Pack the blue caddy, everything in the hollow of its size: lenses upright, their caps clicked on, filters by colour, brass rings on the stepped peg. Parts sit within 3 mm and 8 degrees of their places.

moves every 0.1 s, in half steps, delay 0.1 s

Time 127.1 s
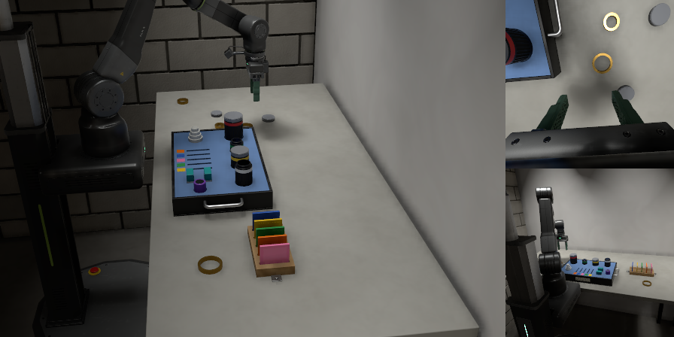C529 R504693721500600499488501599067e437575695

R537546581
R532556572
R528562561
R519556538
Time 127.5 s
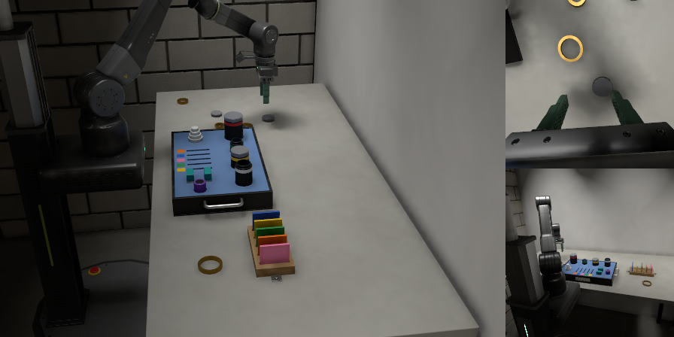C529 R513705740500600499488501599067e448591710

R509544518
R501524504
hold
hold
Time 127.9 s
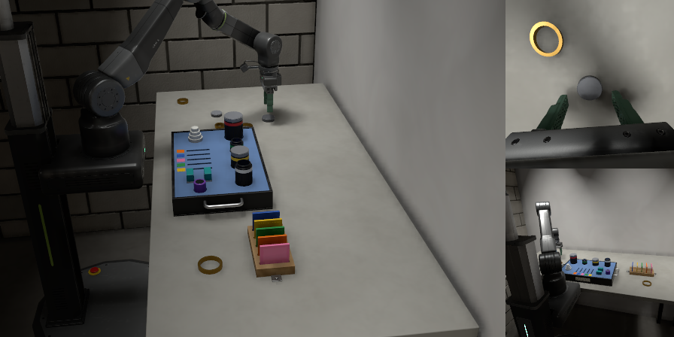C529 R515713745500600499488500599067e450595713

hold
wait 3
R499498496
hold
hold
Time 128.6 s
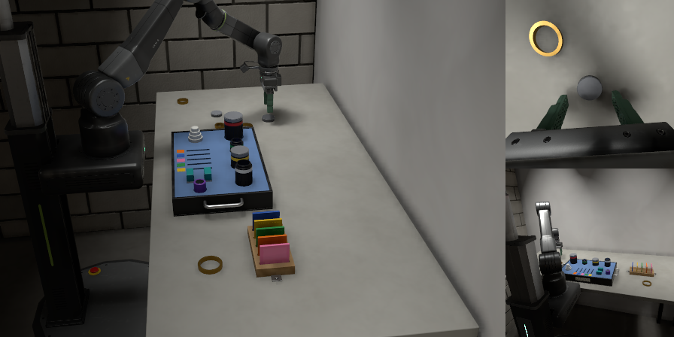C529 R515713744500600500488500599067e450595712

hold
R498512498
R498528498
R496536497
R496536497
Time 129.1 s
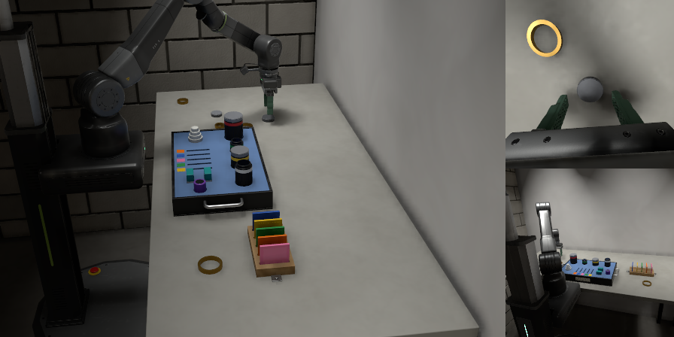C529 R515716744500600500488500599067e451597713

R498530498
R498524498
R498512498
hold
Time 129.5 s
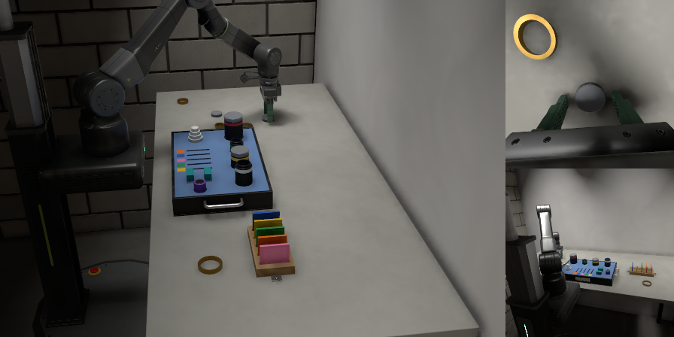C529 R515724744500600500488500599067e454601715

hold
R498498500500500500472
hold
hold
hold
